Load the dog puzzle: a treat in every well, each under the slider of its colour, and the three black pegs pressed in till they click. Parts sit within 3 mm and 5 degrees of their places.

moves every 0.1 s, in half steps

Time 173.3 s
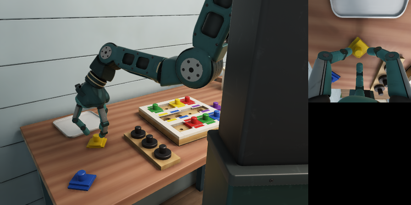C522 R452587412501600501598499522043t500470652i526515653m474515652e525528380

R494502498
R503500500499500502500
hold
R500500500
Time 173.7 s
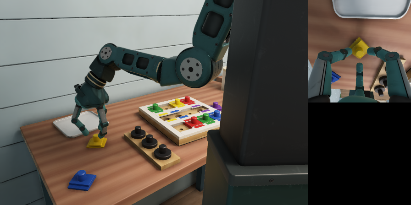C522 R452587412500600500597500522043t500470652i526515653m474515652e525528381

R499502502t500502501i497498500m501499501
R499510502t500507501i492496500m506496501
R502520501t500512500i489494500m510494500
R502522501t500511500i491495500m511494500
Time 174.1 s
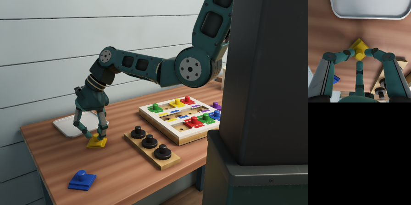C522 R452590412500600500597500522026t500479653i518510653m481511653e524528381

R500518500t500505498i494496497m507496497
R500510500t500502500i498499500m502499500
Rt500504498i496498498m504498498
Rt500510496i489493495m511493495
Rt500515493i481489489m519489489
